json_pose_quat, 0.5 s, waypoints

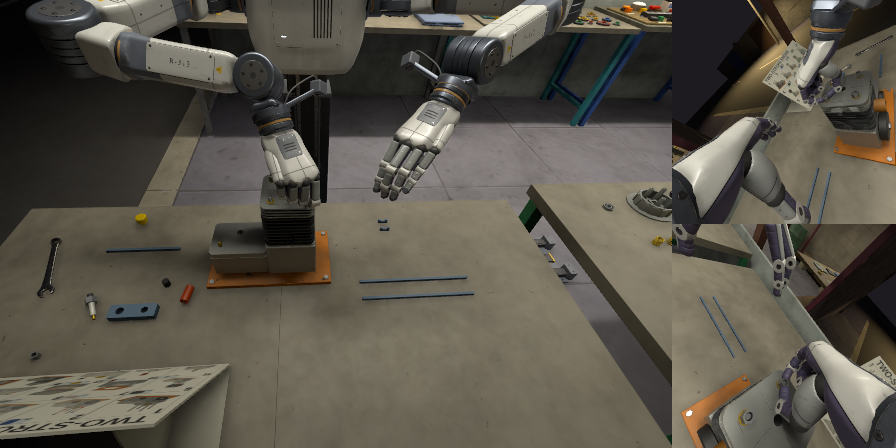R 545 -23 216, 1 1 -100, 89 46 1, 1, tips 15 35 106, 18 57 108, 7 45 63, -10 43 56, -22 42 51. L 545 154 273, 12 -13 -98, -69 70 -18, 96, tips 15 19 119, 21 -112 121, 4 -112 122, -12 -113 118, -28 -111 98. Base. Camera 992 -19 626, -69 10 -72, 9 99 5
{"right": {"position": [0.545, -0.023, 0.216], "rotation": [0.001, 0.519, 0.855, 0.004], "gripper": 0.001, "thumb": [0.015, 0.035, 0.106], "index": [0.018, 0.057, 0.108], "middle": [0.007, 0.045, 0.063], "ring": [-0.010, 0.043, 0.056], "little": [-0.022, 0.042, 0.051]}, "left": {"position": [0.545, 0.154, 0.273], "rotation": [0.033, -0.376, 0.923, -0.082], "gripper": 0.096, "thumb": [0.015, 0.019, 0.119], "index": [0.021, -0.112, 0.121], "middle": [0.004, -0.112, 0.122], "ring": [-0.012, -0.113, 0.118], "little": [-0.028, -0.111, 0.098]}, "base": [0.000, 0.000, 0.000]}

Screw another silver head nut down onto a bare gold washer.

{"right": {"position": [0.543, -0.024, 0.216], "rotation": [0.000, 0.697, 0.717, 0.002], "gripper": 0.000, "thumb": [0.021, 0.056, 0.093], "index": [0.024, 0.036, 0.093], "ring": [-0.011, 0.043, 0.056], "little": [-0.021, 0.041, 0.051]}, "left": {"little": [-0.028, -0.110, 0.098]}}
